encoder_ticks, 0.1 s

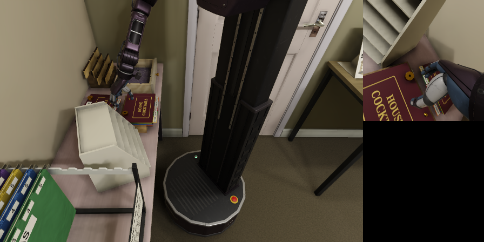R joints 3 55 -58 90 9 -32 71, 310 -286 851, -19 7 -98, 98 -9 -20, 60, tips 12 3 104, 20 76 105, 5 76 106, -8 34 56, -18 33 50. Torso joints 918. Base. Camera 535 455 1466, -42 -57 -70, -82 57 3
2088,2675,1389,3067,2148,1684,2861,60,12,3,104,20,76,105,5,76,106,-8,34,56,-18,33,50,918,0,0,2048

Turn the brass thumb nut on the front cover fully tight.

2067,2667,1403,3075,2049,1733,2839,60,12,3,104,20,76,105,5,76,106,-8,33,56,-18,33,49,918,0,0,2048
